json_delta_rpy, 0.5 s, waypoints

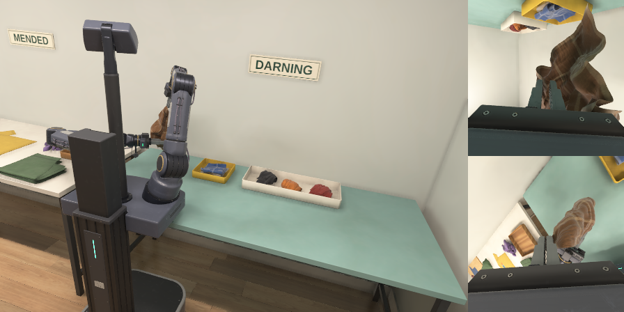R 515 49 435, 28 41 -87, -49 -71 -50, 2. L 454 62 231, 50 -86 -7, 86 51 0, 12. Base. Camera -981 -722 861, 89 22 -40, 27 -96 8

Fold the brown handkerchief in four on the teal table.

{"right": {"position": {"x": 0.1, "y": 0.0, "z": 0.0}, "grip": 0.03}, "left": {"position": {"x": -0.5, "y": 0.3, "z": -0.5}, "rotation": {"roll": 0.3, "pitch": -0.2, "yaw": 0.0}, "grip": 0.05}, "base": {"forward": 0.0, "left": 0.1, "turn_left": 0.0}}
